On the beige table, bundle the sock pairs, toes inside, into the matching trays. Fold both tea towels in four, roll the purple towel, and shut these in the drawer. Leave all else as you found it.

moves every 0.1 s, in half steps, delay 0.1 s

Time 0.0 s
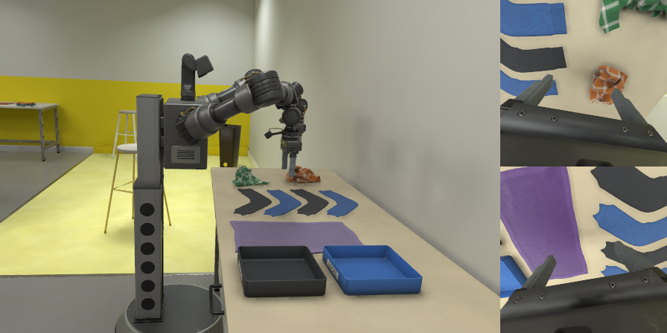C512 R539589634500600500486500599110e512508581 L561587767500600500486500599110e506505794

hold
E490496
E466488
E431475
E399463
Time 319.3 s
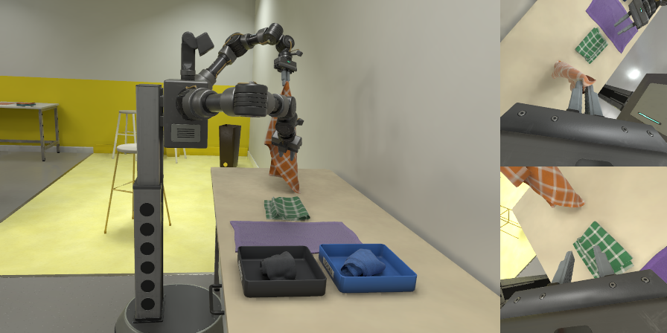C512 R540578659511572569591521463037e499517558 L542509749503591458417479449007e480460805

R505472565527478486500e523510516 L498496498500522500500
R507472565527478486500 L500494496500522500500
R505472565527478486500 L500496498500522500500
R505474565527478486500 L500498498500522500500
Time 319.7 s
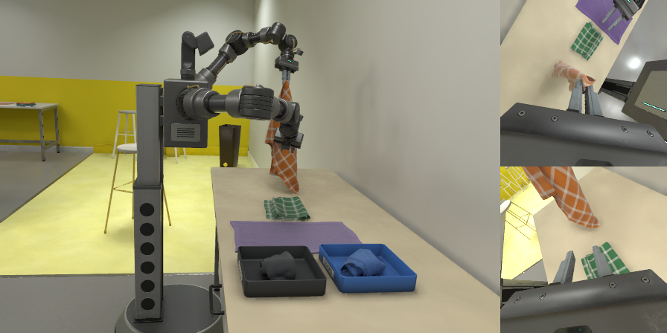C512 R541572672506558582597517481034e504519561 L542508749497591458410479462007e481458800

R505472563525480486500 L498496498500522500500
R505472565525478486497 L498494498500522500500
R505470565527478488500 L498494500500520500500
R505472563527478488500 L498496500500522500500
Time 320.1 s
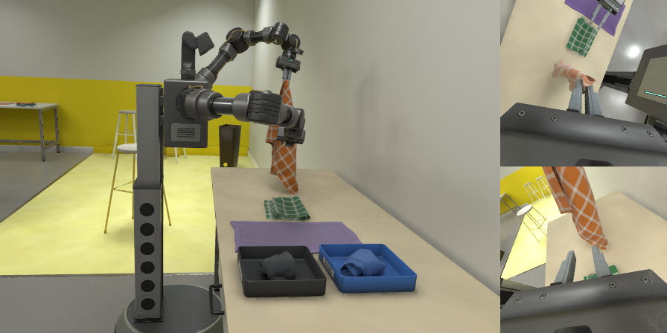C512 R542567684498543590599510498031e510523566 L542507748490591459405479476007e481455794

R505472561527480486500e537520539 L500498498500522500500e500494478
R503474558525480486500 L500498498500520500500
R501484538517488491500 L498498500500514500500
hold
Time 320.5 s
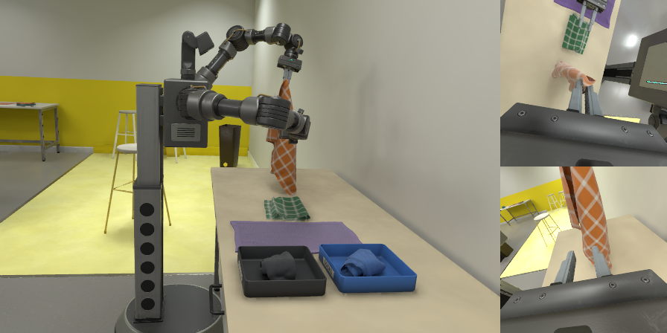C512 R543562696487527595599501513031e518527574 L542507748485591461403479489007e482453788

L498498500
R498498498500500500500
hold
hold
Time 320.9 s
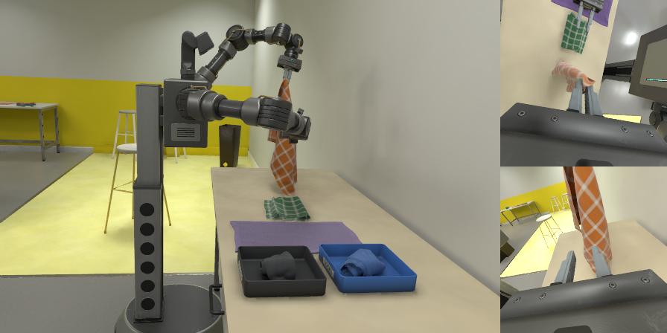C512 R543561696487526596599500514031e519528575 L542506748484591461403479491007e482453787

hold
hold
L500500502
hold
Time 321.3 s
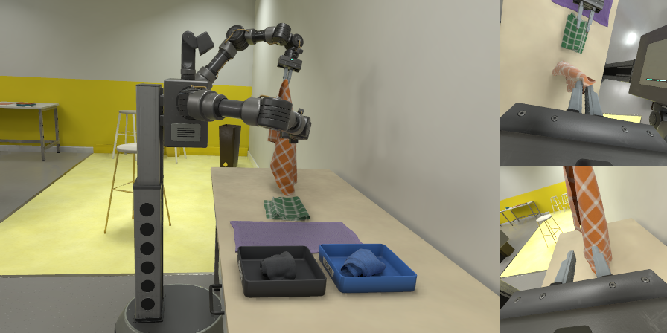C512 R543561696487526596599500514031e519528575 L542507748484591461403479491007e482453787

R500500500
hold
hold
L500500500
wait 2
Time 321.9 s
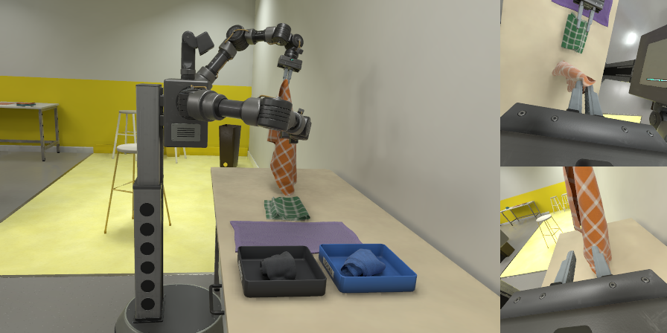C512 R543561696487526596599500514031e519528575 L542507748484591461403479491007e482453787

hold
hold
hold
hold
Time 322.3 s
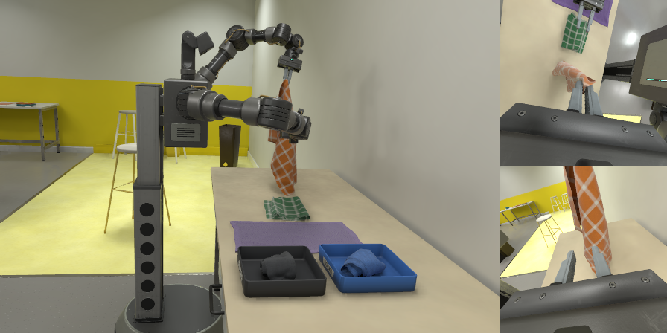C512 R543562696487526596599500514031e519528575 L542507748484591461403479491007e482453787

hold
hold
R494496522502496500497
R491494541504492500500
R488492555504490502500
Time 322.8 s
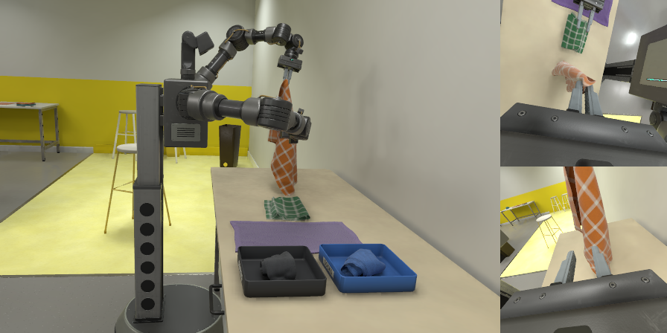C512 R543561697486525596599500514028e520528576 L542507748484591461403479491007e482453787

R490494555504492502500
R488492555506492500500
R488492553506492500497
R488490551506492500500
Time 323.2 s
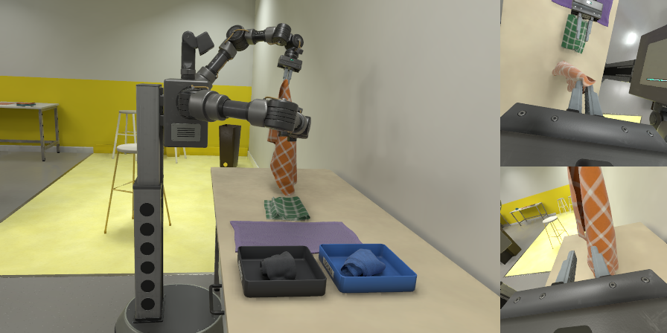C512 R541560708480522595598501520028e526530584 L542507749484591461403479491007e482453787

R488492551506492502500e526500546
R488494553504492502500e524500546
R488492553504492500500
R488490553506492500500
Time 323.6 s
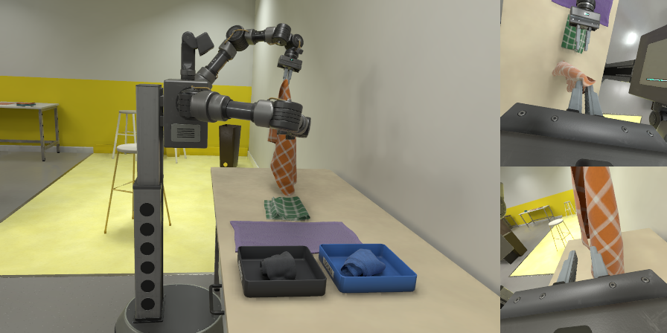C512 R538559718474519595597501526025e531530593 L542507748484591461403479491007e482453787

R488492551506490500497
R488494553506490500500
R488494549504492500500
R491496533
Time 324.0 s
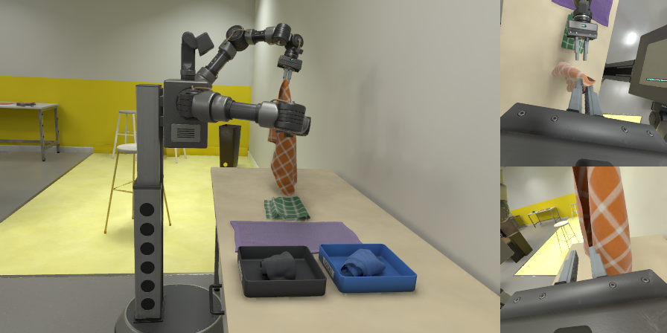C512 R536557729468515594595500532022e535533603 L542507748484591461403479491007e482453787

hold
hold
hold
hold
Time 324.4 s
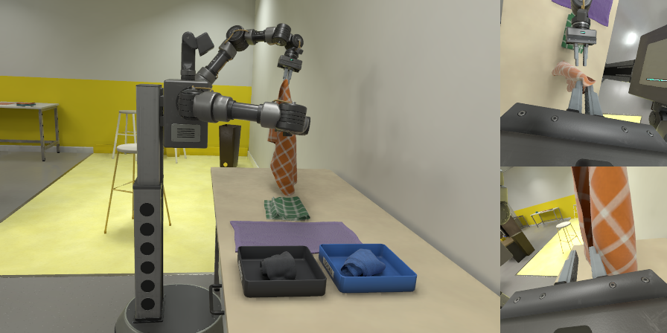C512 R535557733466514593594500534022e536533607 L542507749484591461403479491007e482453787

hold
hold
hold
hold
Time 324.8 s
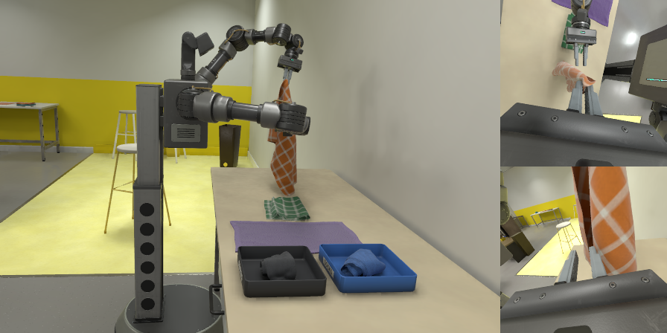C512 R535557733467514593594500534022e536533607 L542507748484591461403479491007e482453787

hold
hold
hold
hold
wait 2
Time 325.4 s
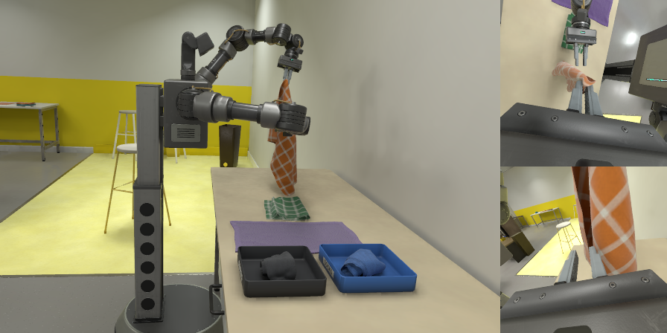C512 R535557733467514593594500534022e536533607 L542507748484591461403479491007e482453787

R495498516
R489496533
R487498541
R489498539
R489500531
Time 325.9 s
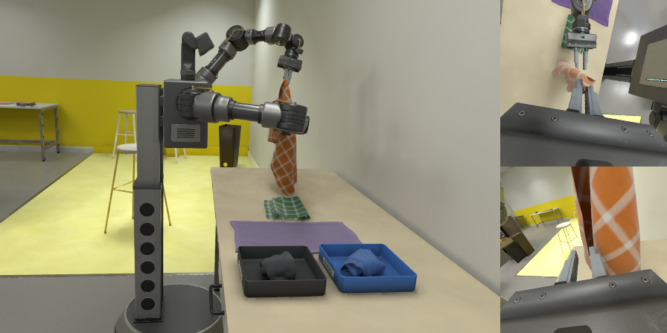C512 R533556737466514593594500534022e537534611 L542507748484591461403479491007e482453787

R490500525
R490510519
R493518517
R495528510
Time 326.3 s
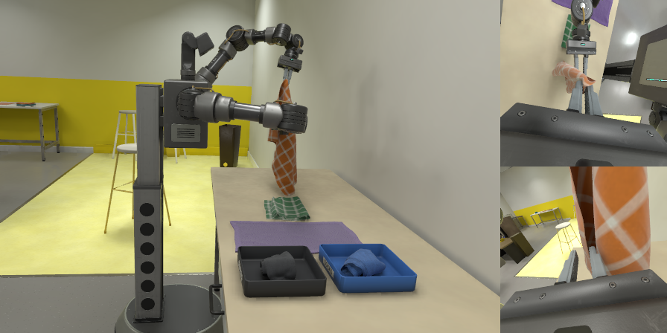C512 R531557743466514593594500534022e538534616 L542507748484591461403479491007e482453787

R500530504
R500532500
R500534498
R500536498e498520502
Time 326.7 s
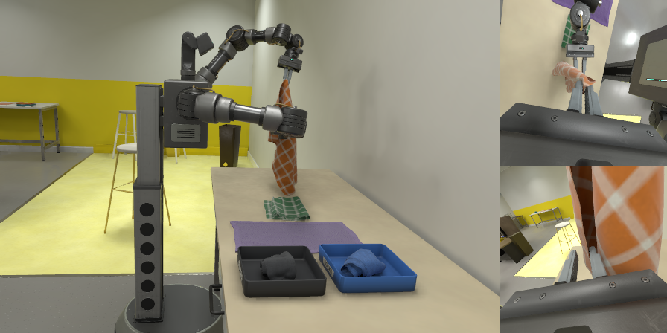C512 R531562744467514593594500534022e538538618 L542507748484591461403479491007e482453787

R500538496e498518502
R500542496e498520504
R502542494500500500492e496524500
R504528496e498518504
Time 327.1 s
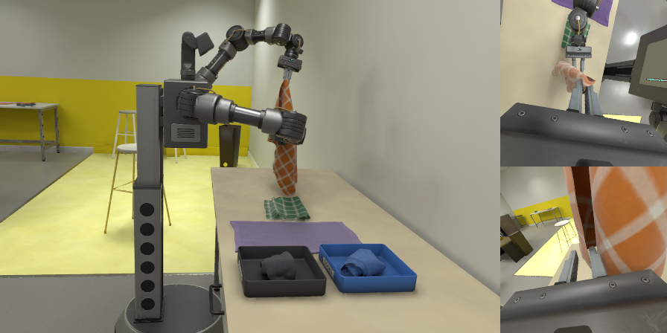C512 R531570744467514593594500534022e538542618 L542507748484591461403479491007e482453787

R506512500500500500483e500506504
R508500503e502498506
R508498503e502498506
Re500500500
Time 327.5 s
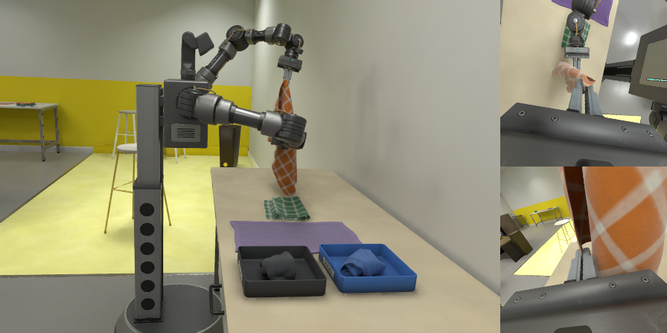C512 R532573744466514593594500534002e537544619 L542507748484591461403479491007e482453787

hold
R500500500
hold
hold
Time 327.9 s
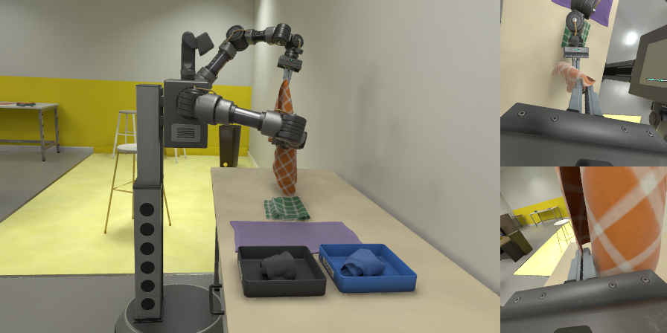C512 R533573744467514593594500534002e538544619 L542507748484591461403479491007e482453787

hold
hold
hold
hold
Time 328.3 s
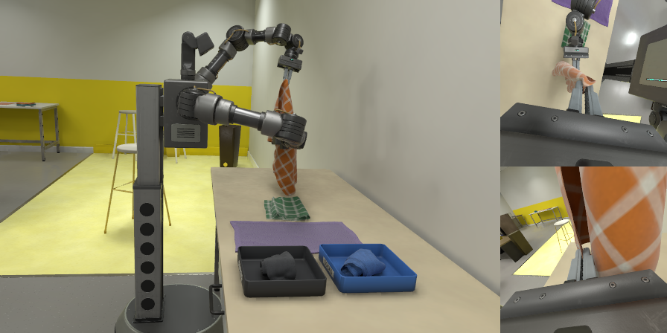C512 R533573744466514593594500534002e538544619 L542507748484591461403479491007e482453787

hold
hold
hold
hold
hold
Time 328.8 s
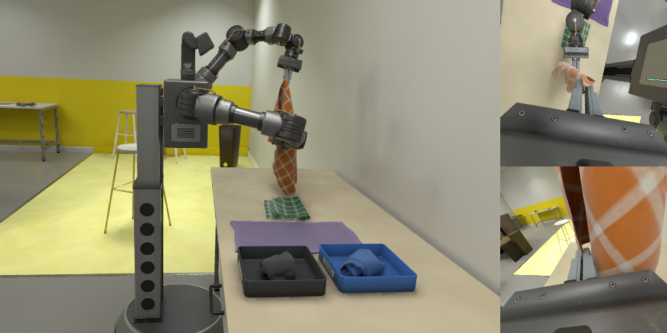C512 R533573744466514593594500534002e538544619 L542507748484591461403479491007e482453787

hold
hold
hold
R499500490496500500500 L496500504502494500500
R498498480490502497500 L493502509502488502500
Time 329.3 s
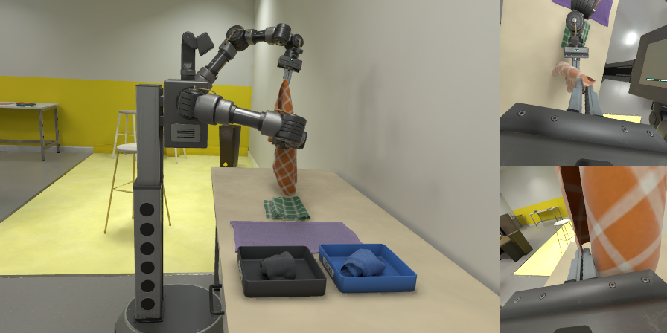C512 R533573744466514593594500534002e538544619 L542507748484591461403479491007e482453787

R496494472486502497500 L489502513504484502500
R494492469484502497500 L487502517504484502500
R495490467482502497500 L487502517506482502500
R497488466480502494500 L486502519506480502500
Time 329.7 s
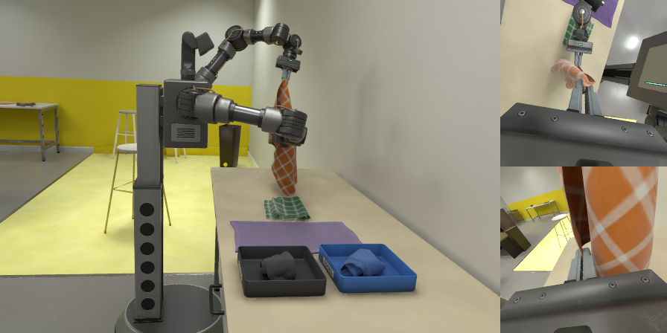C512 R532573739468522592595501533002e538539615 L541507751486591461404478482007e480453790

R497484462478502494500 L486504519506478502500
R497482462476504494500 L484502521506476504500
R495478461474504494500e494426479 L484504523506476504500
R495474461474504494500e491422485 L482502523506476504500
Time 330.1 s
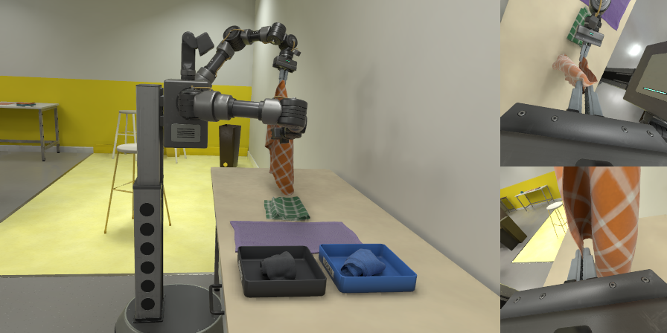C512 R532570732471536589595502530002e537528610 L538508754490592463408477467007e477453795

R495470461474502494500e489420489 L482504525508474503500
R495466463474504494500 L482504525508472505500
R497462464472504494500 L482504525508472505500
R497458466472504494500 L482504525508472505500
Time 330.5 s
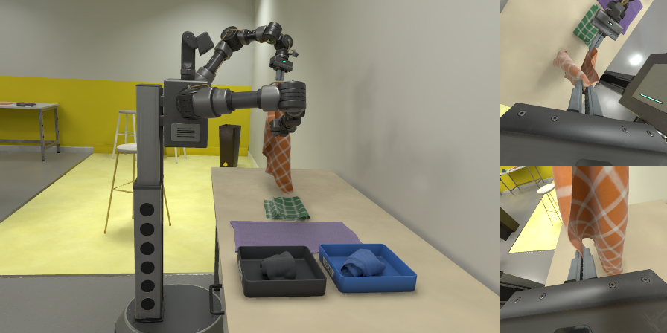C512 R531564724475551582596503528002e535513606 L535509759494594466416476450007e474453801

R497454468470504494500 L480504526508472505500
R494450471470504494500 L482504529508472505500
R496448474470504494500 L482504527508472505500
R496446476472504494500 L480504526508470505500e476500518
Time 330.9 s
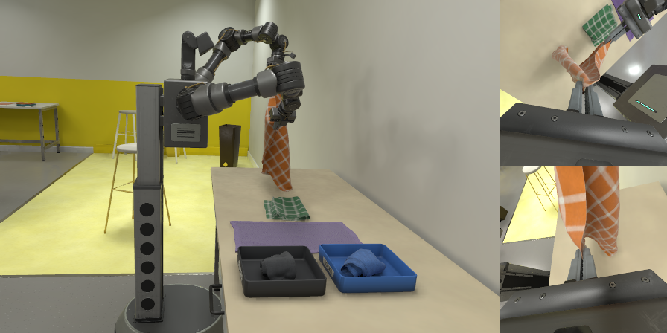C512 R531556718480567571597503524002e531497607 L531510764497595470428477434007e470454806

R496444480472504494500 L480504524508470505500e474500518
R495442484472504494500 L480504524508472505500e477500516
R495440488472504494500 L482504525508472505500e483500515
R497440490472504494500 L482506527508472505500e483502515
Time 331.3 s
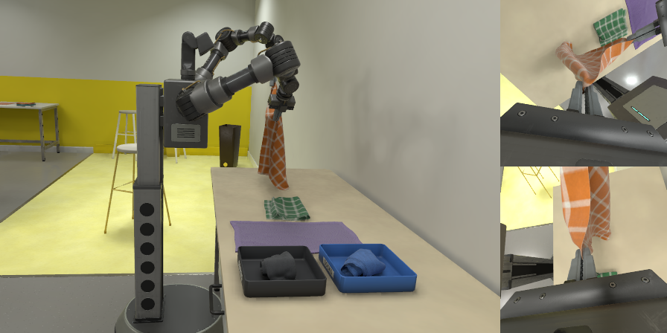C512 R530545714485580558598503521002e525481611 L527510769500597474444478420007e466454809

R496440494472504494500 L484504525508474505500e483500513
R496440496474504494500 L484504525506476502500e479496508
R496440500474504494500 L484502523506476502500e474490504
R496442502476504494500 L482504521506476504500e478492502
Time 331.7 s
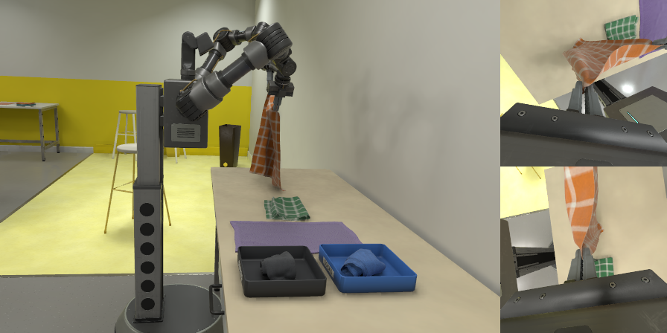C512 R529533712490590543598503518002e517467619 L524511774501598479459481411007e463454812

R496444506478502494500 L484502519506476504500
R497448508480502494500 L486504519506478504500
R497452508480504494500 L489504517506480502500
R497456510482504497500 L489504517506482502500
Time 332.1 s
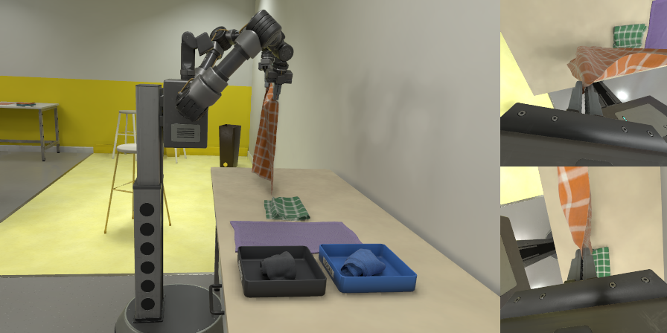C512 R528522713494595530599501516002e508456630 L521512778502598482475483405007e459453813

R495458510484502497500 L489502515506484502500
R495464510486502497500 L489500513504486502500
R498476506490502497500
hold
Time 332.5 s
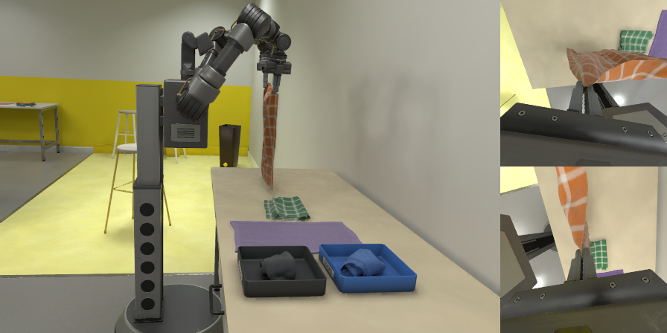C512 R528514715497598519599501514002e499449641 L519513781502599486486487402006e458453814

hold
hold
hold
hold
